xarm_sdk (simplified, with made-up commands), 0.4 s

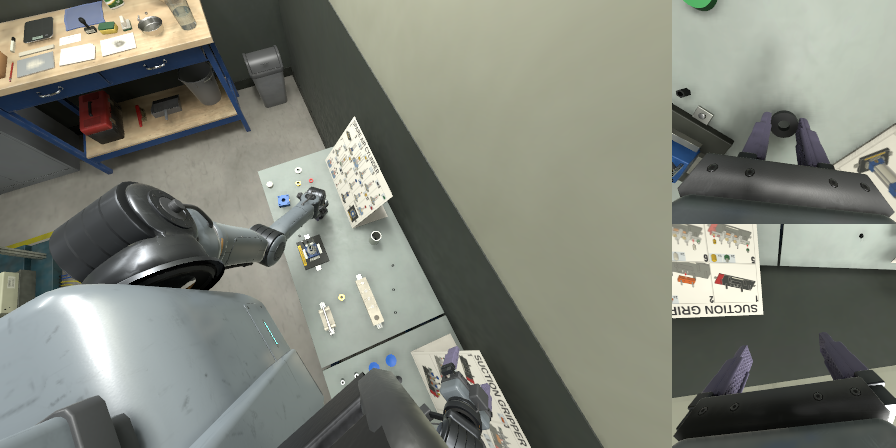R 363 -300 394, 71 0 -71, 0 100 0, 94. L 363 409 32, 0 1 -100, 97 26 0, 36. Base. Head 53 71. Camera 191 42 1063, 19 26 -95, 80 -60 0
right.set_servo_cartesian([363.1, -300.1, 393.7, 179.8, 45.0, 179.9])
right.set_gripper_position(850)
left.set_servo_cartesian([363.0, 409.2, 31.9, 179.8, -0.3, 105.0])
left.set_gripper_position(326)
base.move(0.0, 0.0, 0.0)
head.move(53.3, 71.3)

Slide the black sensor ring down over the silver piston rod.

right.set_servo_cartesian([362.8, -300.3, 393.4, 179.8, 45.0, 179.9])
left.set_servo_cartesian([337.6, 385.3, 109.1, 180.0, 0.0, 99.4])
left.set_gripper_position(237)
base.move(-0.1, -0.1, 0.0)
